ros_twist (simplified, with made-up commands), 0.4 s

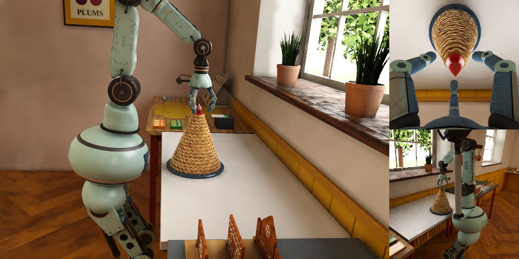R 289 -17 1070, 0 0 -100, 50 87 0, 76, tips 0 -46 146, 40 23 147, -40 23 146. Base. Camera 134 -1335 1359, 10 96 -28, 99 -9 5

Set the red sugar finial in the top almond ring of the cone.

twist: {linear: {x: 0.018, y: 0.064, z: 0.135}, angular: {x: 0.00, y: 0.00, z: 0.00}}
gripper: {position: 0.075}
thumb: {thumb_x: 0.000, thumb_y: 0.000, thumb_z: 0.000}
index: {index_x: 0.000, index_y: 0.000, index_z: 0.000}
middle: {middle_x: 0.000, middle_y: 0.000, middle_z: 0.000}
cmd_vel: {linear: {x: 0.000, y: 0.000}, angular: {z: 0.000}}
